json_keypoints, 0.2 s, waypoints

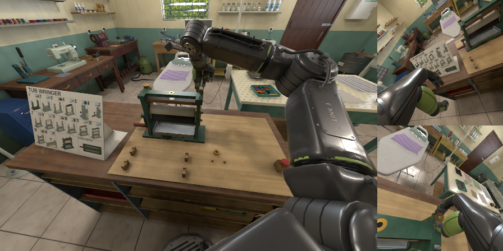R 566 -282 277, 0 0 -100, 66 -75 0, 17, tips 15 33 124, 24 63 126, 7 67 126, -10 43 56, -22 42 51. L 353 330 340, 0 0 -100, -97 26 0, 40, tips 14 -20 124, 24 -74 126, 7 -75 125, -10 -40 66, -22 -40 59. Base. Head -23 42. Camera 102 -33 527, 68 -29 -67, -39 -92 0
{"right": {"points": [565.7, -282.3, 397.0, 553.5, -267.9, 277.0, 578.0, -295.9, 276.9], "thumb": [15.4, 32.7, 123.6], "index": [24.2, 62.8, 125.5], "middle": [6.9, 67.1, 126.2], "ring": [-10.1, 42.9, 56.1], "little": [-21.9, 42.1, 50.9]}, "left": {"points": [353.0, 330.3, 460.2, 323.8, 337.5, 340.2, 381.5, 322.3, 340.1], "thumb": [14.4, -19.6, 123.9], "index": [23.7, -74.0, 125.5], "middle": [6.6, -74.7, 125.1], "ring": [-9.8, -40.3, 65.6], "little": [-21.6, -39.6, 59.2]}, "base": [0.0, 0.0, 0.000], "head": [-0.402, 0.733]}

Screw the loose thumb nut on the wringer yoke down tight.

{"right": {"points": [565.5, -278.0, 395.7, 558.1, -268.9, 275.8, 571.0, -287.3, 275.7], "thumb": [16.9, 52.1, 116.5], "index": [21.8, 50.5, 121.4], "middle": [5.6, 47.3, 118.3], "ring": [-10.2, 43.2, 55.8], "little": [-21.5, 42.2, 51.0]}, "left": {"points": [353.0, 331.1, 459.8, 323.6, 338.1, 339.8, 381.5, 322.8, 339.7], "thumb": [14.5, -19.4, 123.9], "index": [23.7, -73.7, 125.5], "ring": [-9.8, -40.2, 65.4], "little": [-21.3, -39.5, 58.6]}, "head": [-0.399, 0.733]}
